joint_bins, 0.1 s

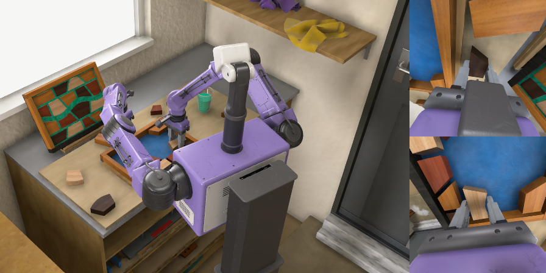R joints 130 0 27 96 -18 -48 131, 494 -78 45, 0 0 -100, 97 25 0, 42. L joints 96 2 49 38 -22 -74 153, 674 62 41, 7 -21 -97, 94 33 0, 38. Torso joints 754. Base. Camera -858 768 1457, 61 -45 -65, -55 -83 5

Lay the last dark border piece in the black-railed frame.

121 129 132 115 137 105 131 113 131 129 128 130 129 125 130 97 128 128 128 128
